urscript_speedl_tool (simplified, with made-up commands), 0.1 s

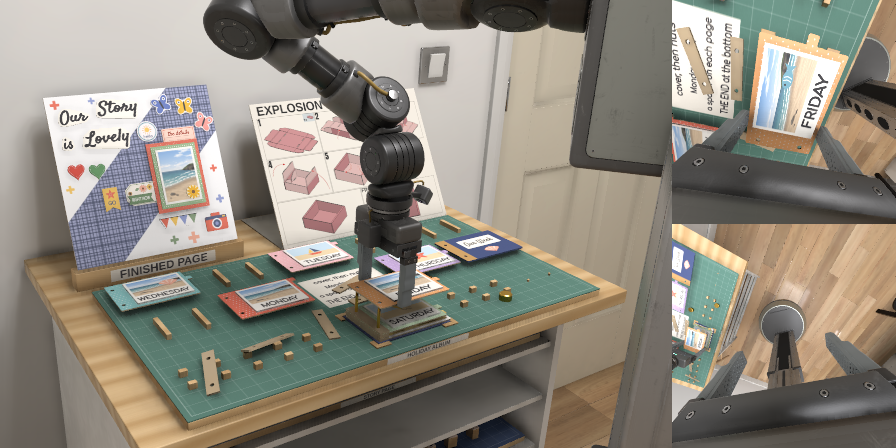R 604 130 1012, 0 100 0, 95 0 -30, 110. L 93 525 1078, 0 100 0, 55 0 -84, 93. Base. Camera 1448, 1 37 93, 100 -3 0

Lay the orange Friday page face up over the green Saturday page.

right: speedl(in_tool([0.000, 0.000, 0.000, 0.00, 0.00, 0.00]), a=5)
right: rq_move(0)
left: speedl(in_tool([0.001, 0.000, 0.011, 0.00, 0.00, 0.00]), a=5)
left: rq_move(52)
set_base([0.000, 0.000, 0.00])
